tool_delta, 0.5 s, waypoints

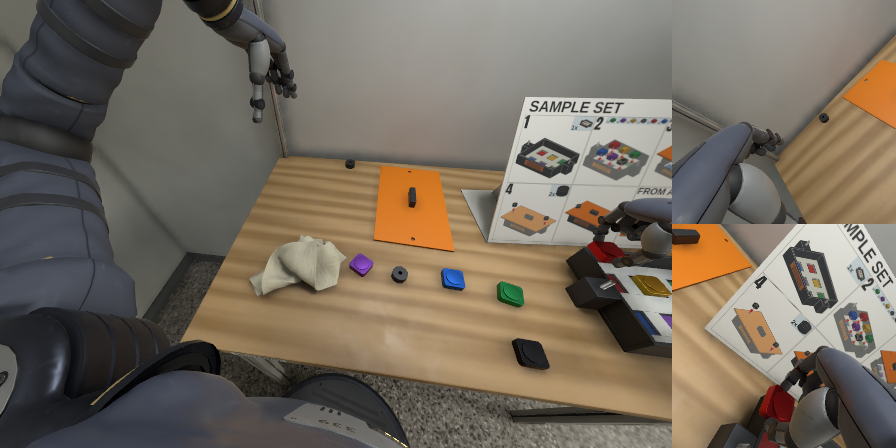R 483 324 228, 14 99 1, 8 -2 100, 21, tips 15 22 124, 15 72 125, 6 45 63, -10 43 56, -22 42 51. L -110 158 433, 0 100 0, -34 0 -94, 96, tips 15 12 123, 21 -106 124, 4 -106 125, -13 -107 122, -28 -104 102. Base. Head 20 49. Camera 425, 0 75 66, 100 0 0

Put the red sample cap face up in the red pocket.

R445483549501499504485t501514497i502486497m500500501r500500500l501500500 L500500500
